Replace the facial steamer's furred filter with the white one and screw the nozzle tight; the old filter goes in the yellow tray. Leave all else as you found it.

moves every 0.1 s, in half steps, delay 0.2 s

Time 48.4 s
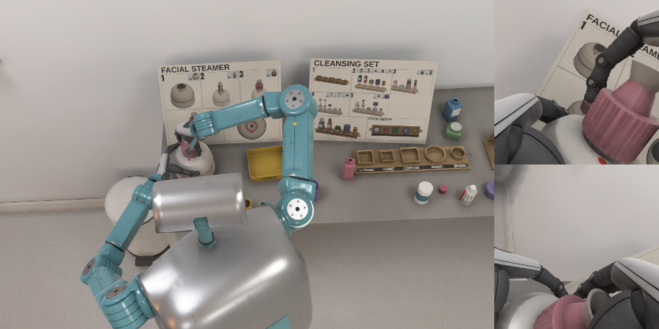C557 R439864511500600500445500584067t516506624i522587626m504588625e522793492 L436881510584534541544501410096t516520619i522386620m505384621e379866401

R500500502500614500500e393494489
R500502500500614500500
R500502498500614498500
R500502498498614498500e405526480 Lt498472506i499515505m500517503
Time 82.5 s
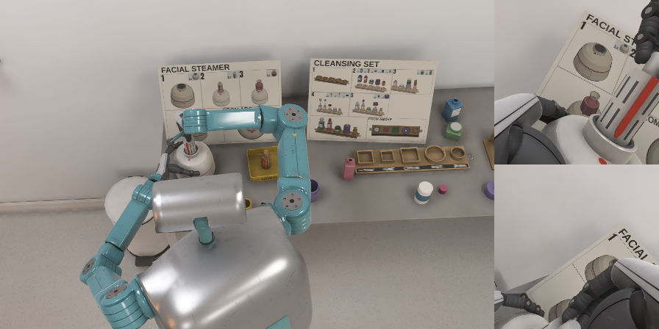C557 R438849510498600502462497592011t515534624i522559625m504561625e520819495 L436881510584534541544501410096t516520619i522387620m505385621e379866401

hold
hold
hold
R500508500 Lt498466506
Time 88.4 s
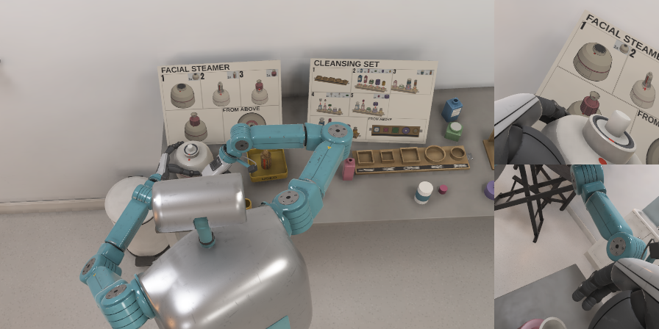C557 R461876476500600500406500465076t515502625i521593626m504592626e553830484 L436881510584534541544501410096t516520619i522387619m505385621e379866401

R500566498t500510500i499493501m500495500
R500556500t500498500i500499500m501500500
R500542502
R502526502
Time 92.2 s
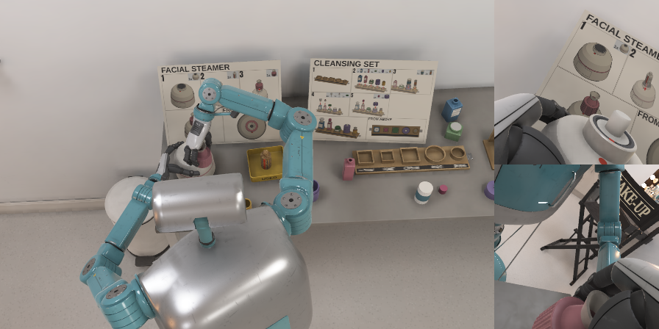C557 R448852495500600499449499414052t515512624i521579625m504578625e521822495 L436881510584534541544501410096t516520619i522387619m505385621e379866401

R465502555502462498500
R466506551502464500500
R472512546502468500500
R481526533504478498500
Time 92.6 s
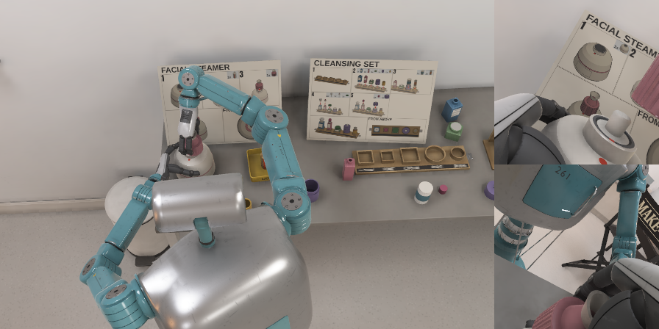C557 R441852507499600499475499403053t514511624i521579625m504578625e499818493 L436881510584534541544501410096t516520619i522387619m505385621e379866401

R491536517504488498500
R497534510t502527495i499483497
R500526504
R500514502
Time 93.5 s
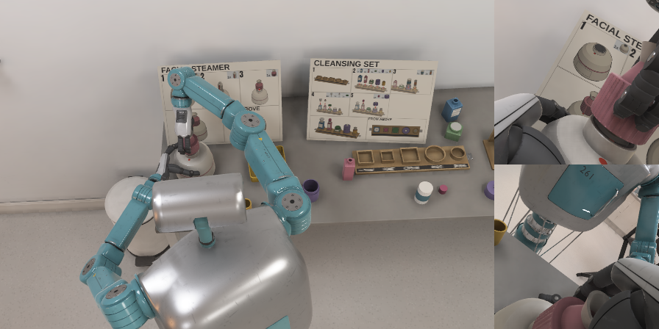C557 R438860511500600500486500401052t514512624i521579625m504578625e488818489 L436881510584534541544501410096t516520619i522387619m505385621e379866401

R500510500
R500512498
R500512498
R500510500
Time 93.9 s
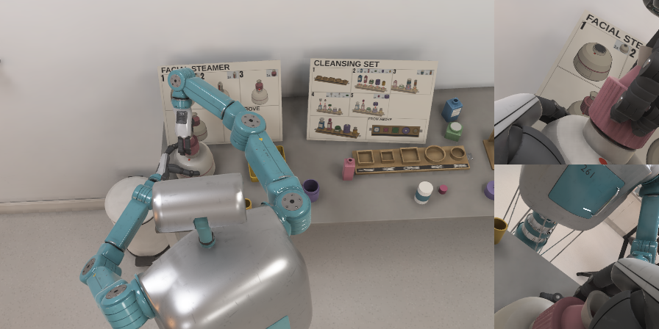C557 R438861511500600500486500401052t514512624i521579625m504578625e489819489 L436881510584534541544501410096t516520619i522387619m505385621e379866401

R500510502
R500510500
R500510500500498500500
R500508502
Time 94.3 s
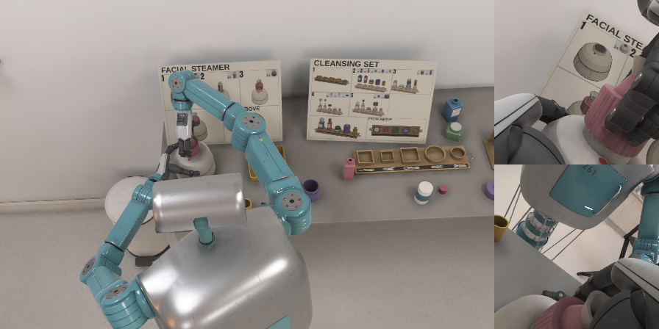C557 R438863511500600500486500401052t515512624i521579625m504578625e489820489 L436881510584534541544501410096t516520619i522387619m505385621e379866401

R500500500500500500500 L500500500500500500500
hold
hold
hold
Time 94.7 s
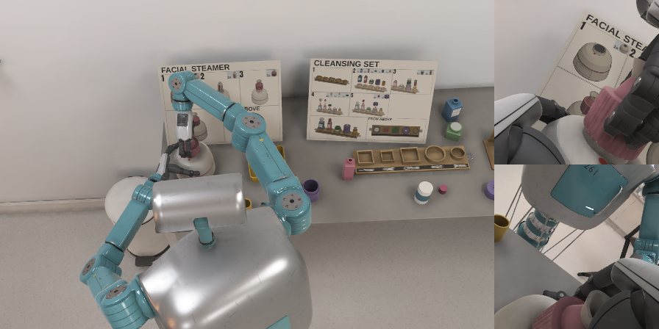C557 R438863511500600500486500401052t515512624i521579625m504578625e489820489 L436881510584534541544501410096t516520619i522387619m505385621e379866401

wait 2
R500502502500516500500
R498502502500536500500
R498504502500566500500
R498504502500594500500
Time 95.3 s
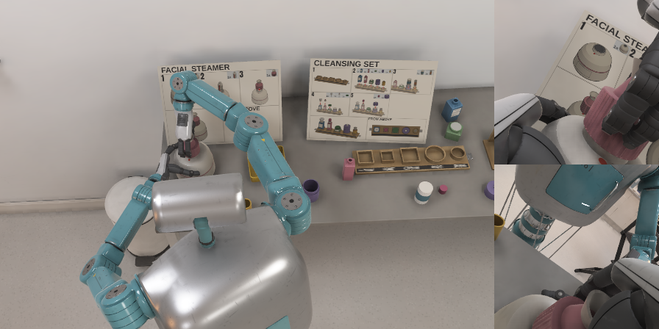C557 R438863511500600500474500403052t515512624i522579625m504578625e493822491 L436881510584534541544501410096t516520619i522387619m505385621e379866401

R500504504500608502500e625530514
R498504504500612502500
R498504504500612502500
R500504504500610502500
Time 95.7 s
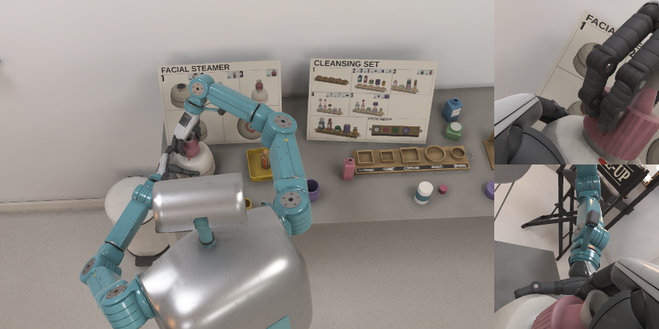C557 R438864511501600501416501446052t516512624i522579625m504578625e517827494 L436881510584534541544501410096t516519619i522387619m505385621e379866401

R500504502500606502500
R498504502500602502500
R498504502500602502500e512506497
R498504504500604502500
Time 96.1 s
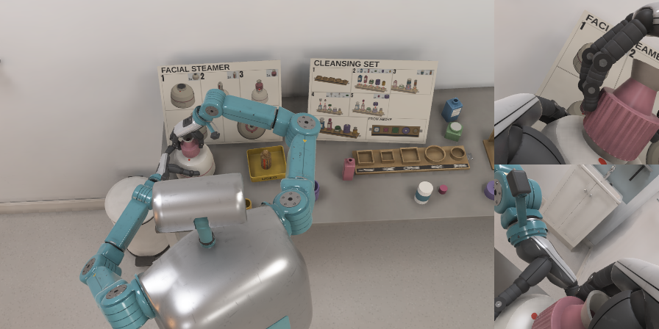C557 R438864511501600501402501521052t515511624i522579625m504578625e531827493 L436881510584534541544501410096t516520619i522387619m505385621e379866401

R500504504500606502500
R500504504500610500500
R500504504500612500500e421496508
R500504504502612500500
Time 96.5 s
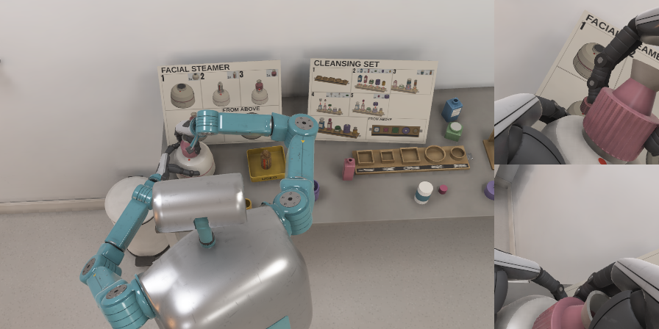C557 R438864512500600499453501588052t514511624i521578625m504578625e524829493 L436881510584534541544501410096t516520619i522387619m505385621e379866401

R500504502502610498500e404478500 Lt498470506i499515505
R500504502500610498500e404450496
R500504502500610498500e408434491
R500504500500612498500e409424483
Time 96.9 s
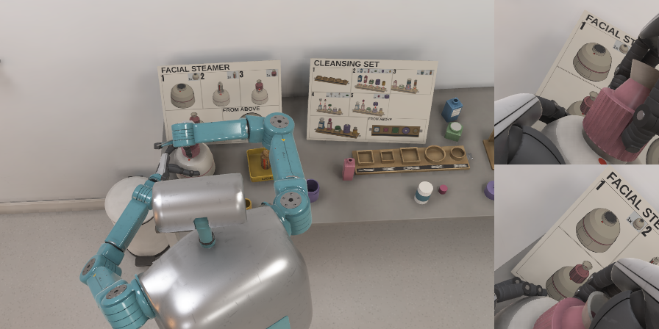C557 R438864512500600499522501598052t512511624i521578625m504578625e506824494 L436881510584534541544501410096t516520619i522387620m505385621e379866401

R502504500500612498500e412424475
R502502500502610498500e418440467
R500502500502578500500e444464473 Lt498471506i500514505m500517503
R498502502502536500500t506527496i498485497m502491498
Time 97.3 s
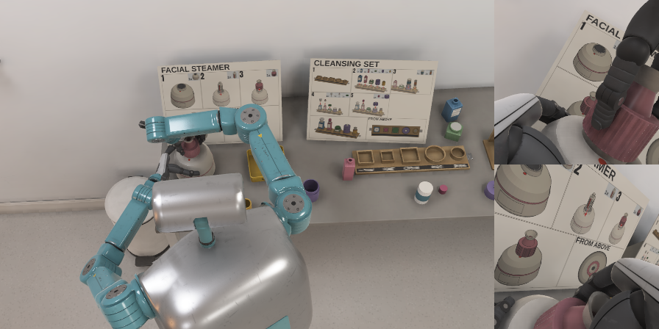C557 R439864512500600500586500552052t512511624i521578625m504578625e488809489 L436881510584534541544501410096t516520619i522387620m505385621e379866401

hold
hold
R500500502t506528495i499483497 Lt498473506i499513504m500516503
hold
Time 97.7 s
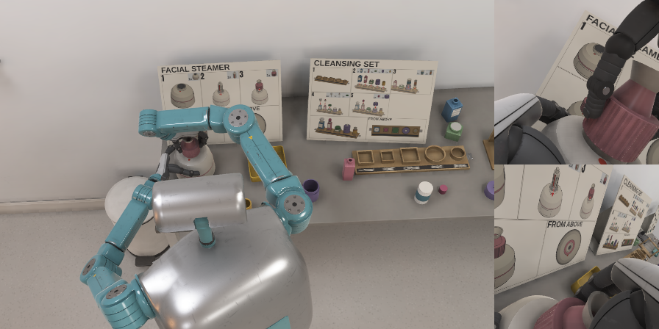C557 R439864512500600500593500538053t513511624i521579625m504578625e485807487 L436881510584534542544501410096t516520619i522386620m505385621e379866401

hold
L500502500
hold
R498502502500502500500t502514499i499491499m500495499 Lt498471506
R498502504500506500500t499500500i500499500m500499500
Rt500499500i500501500m500501500
R498502502500498500500t501499500i500502500m501502500e496490498
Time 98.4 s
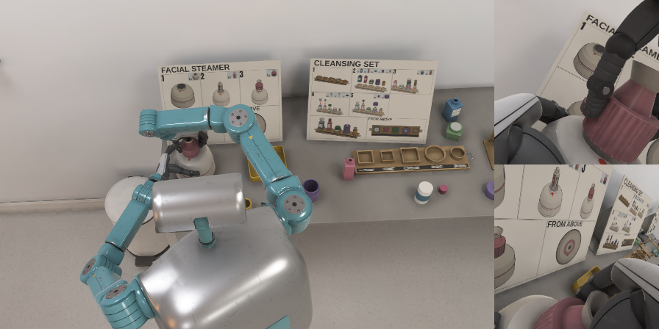C557 R439864512500600500593500536054t513510624i521580625m504579625e484807487 L436881510584534542544501410096t516520619i522387620m505385621e379866401

R498500500500470500500t502499500i500502500m501502500e512464501
R498498500500428500500t501498500i500502500m500502500e536444507
R500498500500398500500t501495500i500506500m500507500
R502498500500388500500t501497500i500505500e577460518
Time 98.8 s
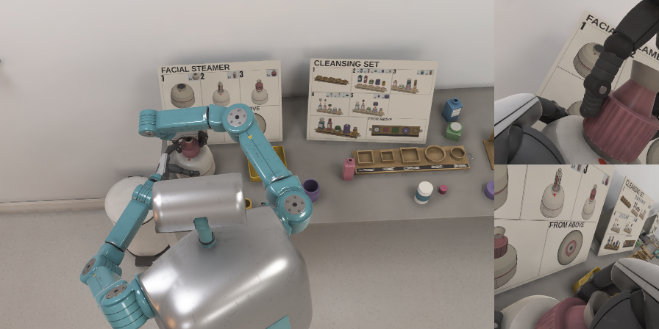C557 R438864512500600500587500550058t514509624i521582625m505582625e487801487 L436881510584534542544501410096t516520619i522387620m505385621e379866401

R502500500498388500500m500504500
R500500500498388500500
R500500500500388500500
R500500500500388500500
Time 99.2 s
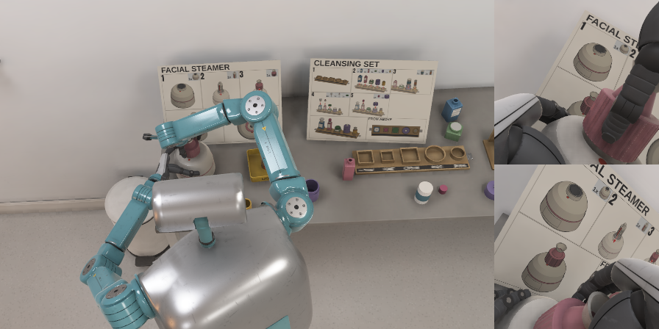C557 R439864512500600500522500597067t515506624i521587625m504588625e506795491 L436881510584534542544501410096t516520619i522387620m505385621e379866401

R500500500500392500500
R502500500498396502500e582516499
R502500502498402502500
R500500504498412502500
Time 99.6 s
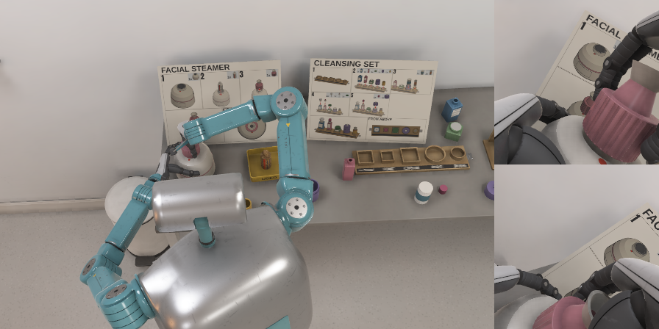C557 R439864511501600500444500583067t515506624i521587625m504588625e525798493 L436881510584534542544501410096t516520619i522387620m505385621e379866401

R500500504500422500500
R500500504500426500500
R500500504500426500500
R500502504498426500500
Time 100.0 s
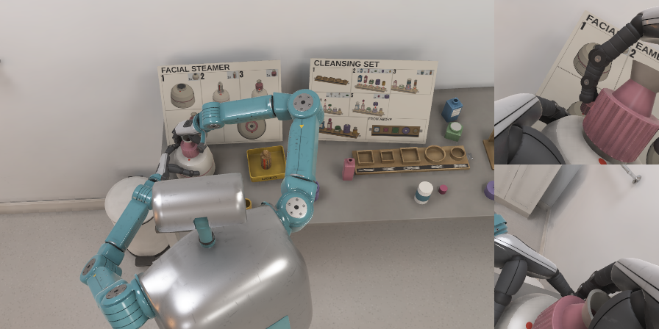C557 R439864511501600501406501533067t515506624i521587625m504588625e531802493 L436881510584534542544501410096t516520619i522387620m505385621e379866401

R500502502500420500500
R500500500500408500500
R498500500500400500500
R498502500500392500500e397522504
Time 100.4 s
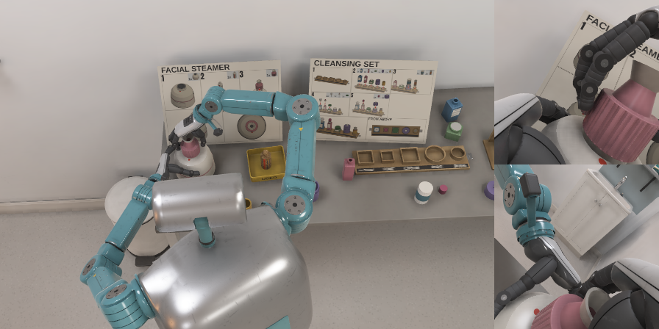C557 R439864512501600501403501477067t515506624i521587625m504588625e525811494 L436881510584534542544501410096t516520619i522387620m505385621e379866401

R498502500500388500500
R498500500500386500500
R500502498500396498500t501505500i500496500m500497500
R500500498500432496500t501506500i500494500m500491500 Lt499470506i499514504
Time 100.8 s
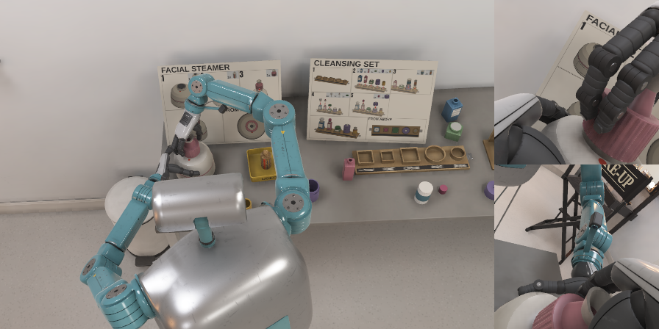C557 R438864512499600500458499409067t515506624i521587625m504588625e501815493 L436881510584534542544501410096t516520619i522387620m505385621e379866401

R500498498502468496500t500506500m500495500
R502498502502492496500t500505500i500495500m500495500
R502500504502514498500t500501500i500499500m500499500
R500502502502556498500t501515499i500490500m500494499e582494527 Lt499468506i499515505m500517503
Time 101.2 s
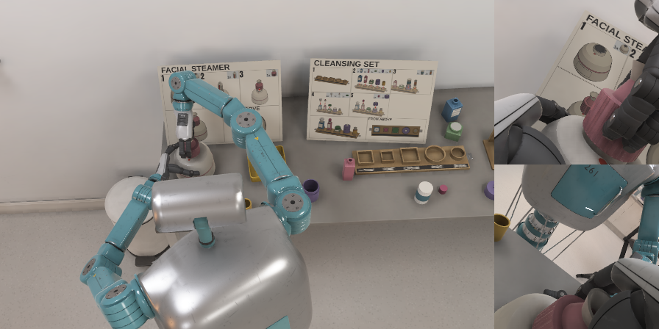C557 R438864511499600499489499401057t515511624i521582625m504582626e487815489 L436881510584534542544501410096t516520619i522387620m505385621e379866401

R502502502502594500500t502530494i500480497m500489497
R502500502500612500500t503538490i499473495m500486497e644492526
R502500502500616500500m500487497
R502500500500616502500t504535491m500486497e620480500
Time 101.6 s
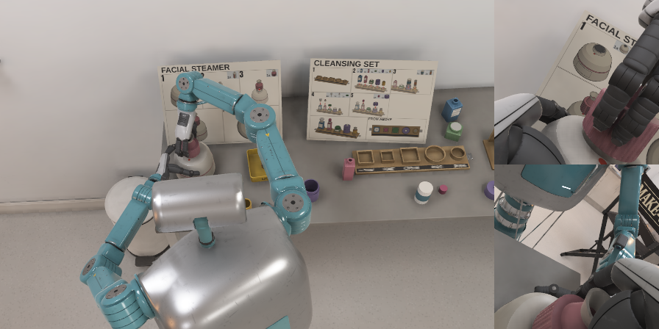C557 R438864512500600501445501417052t515514624i522582625m504580625e509814495 L436881510584534542544501410096t516520619i522387620m505385621e379866401

R500500502500612502500t503531493i499477496m500487498e593460491
R500500500500598502500t502526495i499481497m501489498
R500500500500584502500t501522496i499484498m501492498e535450489
R500500500500576502500t501517498i500488499m501494499 Lt498470506i499514505
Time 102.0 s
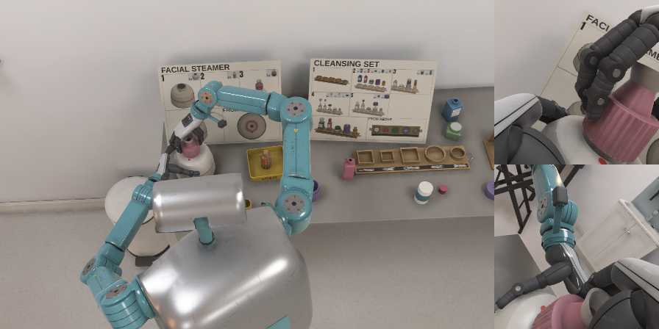C557 R439864512502600500401502483052t516514625i521581625m504579625e529807494 L436881510584534542544501410096t516519619i522386620m505385621e379866401

R500500500500574502500t500514498i500490499m500495499e501446490
R500500500500574502500t500512498i499491499
R500500500500576500500t501516498i499488499m500494499e478462494 Lt498472506i499513504m500516503
R500500500500584500500t502521497i499485498m500492498 Lt498473506i499512504
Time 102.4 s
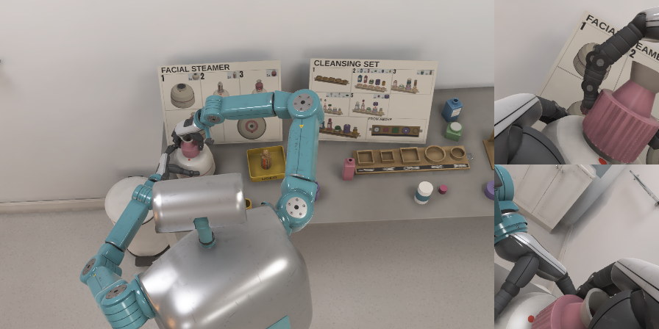C557 R439864512501600500411501545053t515513624i521581625m504580626e530796492 L436881510584534542544501410096t516520619i522386620m505385621e379866401

R498500500500594502500t502526495i499482497m500491498 Li499511504m500515503
R498500500500604502500e426486500 Lt498474506
R498500502500610500500t503526495
R498500502502614500500i500484497e396494492
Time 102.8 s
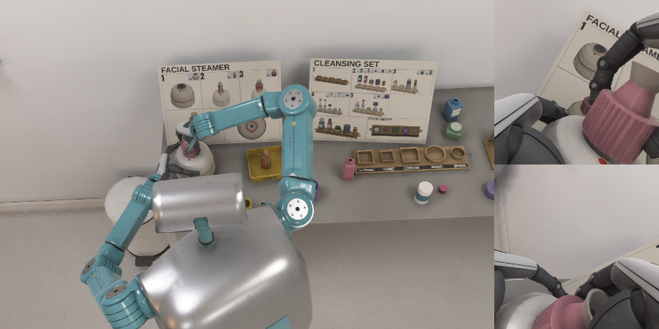C557 R439864511500600499449500586052t515513624i521580625m504579625e519792491 L436881510584534542544501410096t516520619i522386620m505385621e379866401

R498500502502614500500t503525496i500485498m501493499
R498500502500614500500t503524496i500486498e401508482
R498500502500614500500t504523497
R498500502500614498500t504522497i499488498m500494498
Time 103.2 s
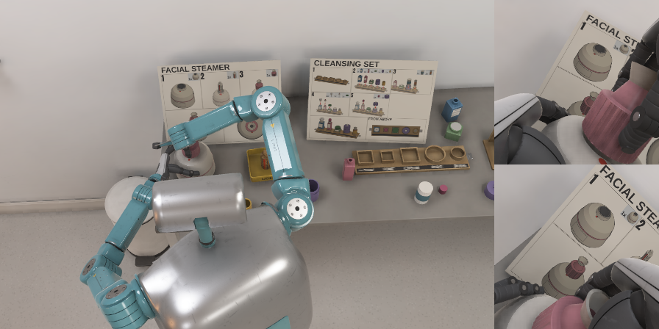C557 R439864511500600500529500596052t514512624i521579625m504579625e498793489 L436881510584534542544501410096t516520619i522386620m505384621e379866401

R498500502500614500500t505521497
R498500502500582500500i499489499m500494499
R498500502500536500500t506522497i499488499
Rt506523496i499486498
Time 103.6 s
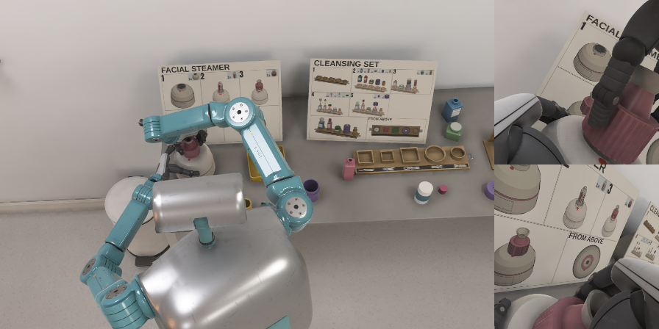C557 R439864511500600500589500545053t513512624i521580625m504579625e484800485 L436881510584534542544501410096t516520619i522386620m505385621e379866401

Rt506523496m501492498
R500500502500500500500
hold
R500500502
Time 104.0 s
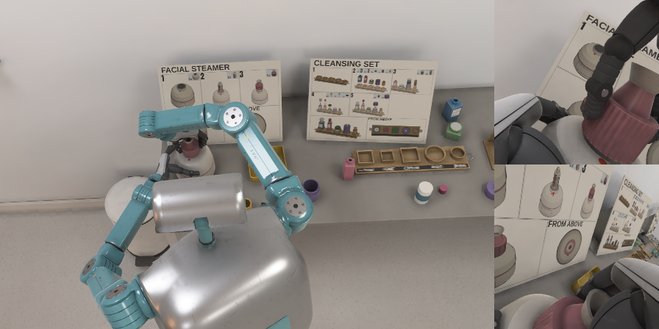C557 R439864511500600501592499538052t514513624i520580625m504579626e483800485 L436881510584534542544501410096t516520619i522386620m505385621e379866401

hold
hold
R500500504498506500500t502512499i500493499m500496499
R500500504498508500500t499500500i500499500m500499500
R500500504498502502500t500499500i500501500m500501500
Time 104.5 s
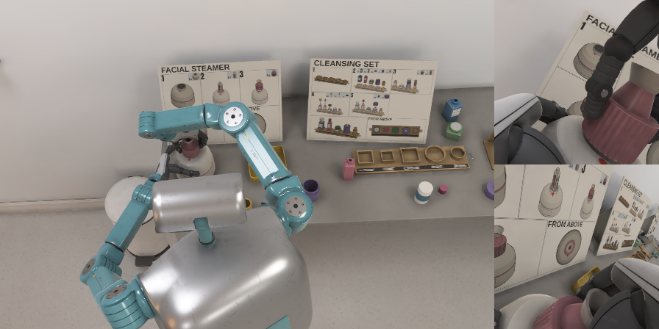C557 R439864511500600501593499538053t515512624i520580625m504579626e483801485 L436881510584534542544501410096t516520619i522386620m505385621e379866401

R500500502498488502500t501499500i500502500m500502500
R498500502498450500500t502499500i500503500m500503500
R500500502498410500500t501498500i500503500m500503500
R500500500498392500500t501495500i500505500m500506500e573464520
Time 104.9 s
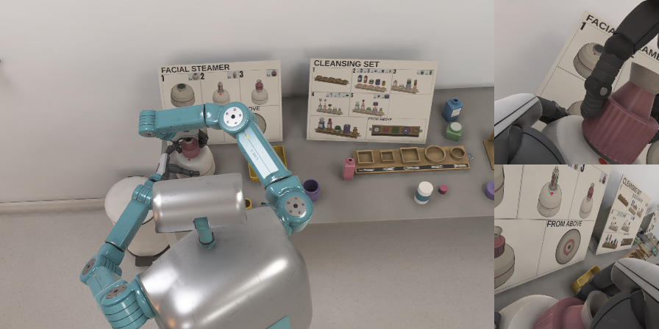C557 R439864512500600501590500543057t514510624i520582625m504581626e485799486 L436881510584534542544501410096t516520619i522386620m505385621e379866401

R502500498498388500500t500496500
R500502498500388500500t500498500i501502500e591476517
R500502500500388500500
R500500500498388500500t500501500e601500512
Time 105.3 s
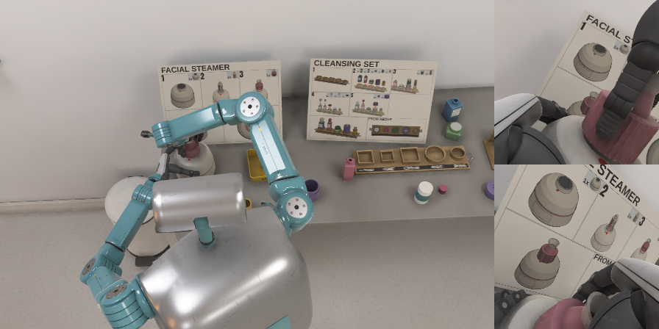C557 R439864512501600500533500595067t515505624i520587625m504587626e502793490 L436881510584534542544501410096t516520619i522386620m505385621e379866401

R502500500498388500500
R500500500498390502500e594508500
R500502500498394502500
R500500502498408502500e549502494
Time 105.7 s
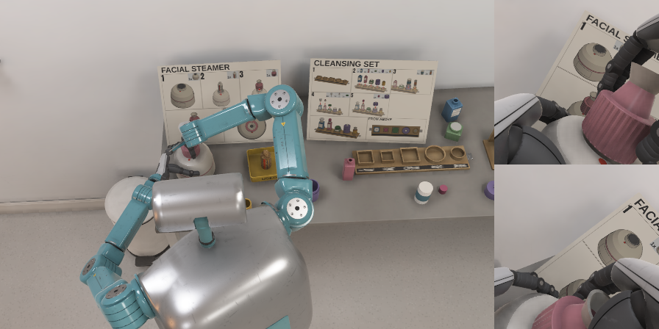C557 R439865511501600501452500588066t515506624i521587626m504587626e522794492 L436881510584534542544501410096t516520619i522386620m505385621e379866401

R502498504498422502500
R500498504498430500500
R498502504500430500500e511556511
R498500502500426500500e503574514
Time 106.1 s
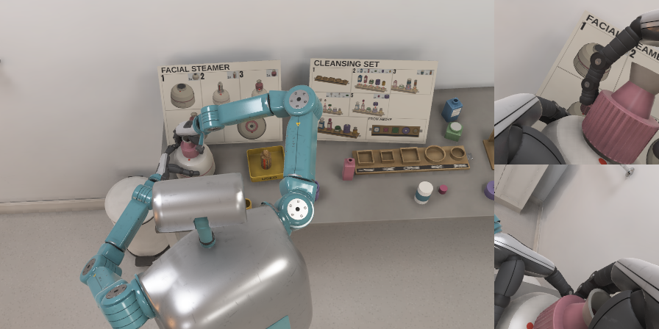C557 R439864511501600500408501540066t515506624i521587626m504587626e530796491 L436881510584534542544501410096t516520619i522386620m505385621e379866401

R504502502500424500500
R502500502500416500500
R498500500500406500500
R498502500498396500500
